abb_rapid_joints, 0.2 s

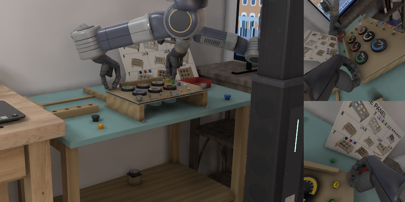R joints 33 57 -75 89 22 -86 64, 577 -158 93, 0 0 -100, 94 -33 0, 17, tips 15 30 125, 24 62 126, 6 63 125, -10 41 63, -21 40 57. L joints 35 75 -84 54 110 -74 -76, 577 162 93, 1 1 -100, -2 100 0, 17, tips 16 -30 124, 24 -61 125, 6 -62 125, -10 -43 56, -22 -41 51. Torso joints 573. Base. Camera -844 1020 500, 77 -58 -27, -60 -80 1
T_ROB_R: MoveAbsJ [32.8,57.2,-74.5,89.0,22.2,-86.5,64.2], vmax, fine, tool0;
T_ROB_R: g_MoveTo 17.3;
T_ROB_R: Set_thumb [14.9,30.3,124.6];
T_ROB_R: Set_index [24.5,62.3,126.2];
T_ROB_R: Set_middle [6.0,62.9,124.9];
T_ROB_R: Set_ring [-9.7,40.6,63.0];
T_ROB_R: Set_little [-21.2,39.5,56.8];
T_ROB_L: MoveAbsJ [34.8,75.4,-83.7,54.3,109.7,-74.4,-76.0], vmax, fine, tool0;
T_ROB_L: g_MoveTo 16.9;
T_ROB_L: Set_thumb [15.9,-29.7,124.1];
T_ROB_L: Set_index [24.1,-61.1,125.1];
T_ROB_L: Set_middle [6.5,-62.2,124.9];
T_ROB_L: Set_ring [-9.9,-43.0,55.9];
T_ROB_L: Set_little [-21.6,-41.5,50.7];
Set_torso [572.7];
Set_base [0.0,0.0,0.0];

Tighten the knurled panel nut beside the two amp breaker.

T_ROB_R: MoveAbsJ [28.7,57.3,-72.9,86.5,19.2,-92.5,72.8], vmax, fine, tool0;
T_ROB_R: g_MoveTo 2.0;
T_ROB_R: Set_thumb [16.8,50.7,117.4];
T_ROB_R: Set_index [22.2,50.0,122.1];
T_ROB_R: Set_middle [5.8,55.9,121.9];
T_ROB_R: Set_ring [-9.7,40.7,60.8];
T_ROB_R: Set_little [-20.2,39.5,55.3];
T_ROB_L: MoveAbsJ [32.9,75.6,-83.1,51.3,110.3,-77.2,-80.1], vmax, fine, tool0;
T_ROB_L: g_MoveTo 2.3;
T_ROB_L: Set_thumb [14.8,-47.6,118.2];
T_ROB_L: Set_index [22.7,-53.7,122.9];
T_ROB_L: Set_middle [6.0,-53.3,121.1];
T_ROB_L: Set_ring [-10.0,-43.2,55.7];
T_ROB_L: Set_little [-21.2,-41.5,50.7];
Set_torso [573.6];
